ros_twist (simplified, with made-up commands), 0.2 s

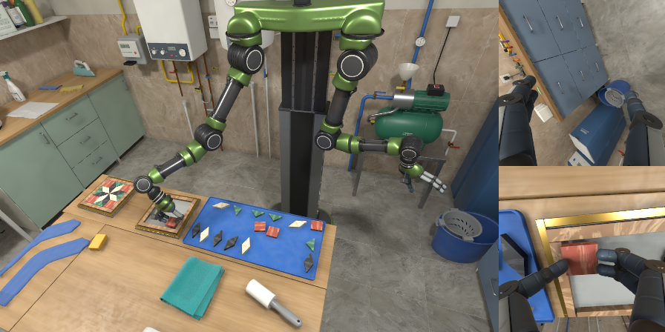R 567 -471 888, 0 0 -100, 3 -100 0, 36, tips 0 -27 129, 12 27 131, -12 27 131. L 156 584 952, 17 68 -71, -48 -58 -66, 126, tips 0 75 145, 12 -74 147, -12 -74 147. Base. Camera 1182 211 1874, -70 -30 -65, -32 94 -9

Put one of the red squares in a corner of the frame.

right_twist: {linear: {x: 0.003, y: 0.002, z: -0.027}, angular: {x: 0.00, y: 0.00, z: 0.00}}
right_gripper: {position: 0.022}
right_thumb: {thumb_x: 0.000, thumb_y: 0.000, thumb_z: 0.000}
right_index: {index_x: 0.000, index_y: 0.000, index_z: 0.000}
right_middle: {middle_x: 0.000, middle_y: 0.000, middle_z: 0.000}
left_twist: {linear: {x: 0.000, y: 0.000, z: 0.000}, angular: {x: 0.00, y: 0.00, z: 0.00}}
left_gripper: {position: 0.126}
left_thumb: {thumb_x: 0.000, thumb_y: 0.000, thumb_z: 0.000}
left_index: {index_x: 0.000, index_y: 0.000, index_z: 0.000}
left_middle: {middle_x: 0.000, middle_y: 0.000, middle_z: 0.000}
cmd_vel: {linear: {x: 0.000, y: 0.000}, angular: {z: 0.00}}
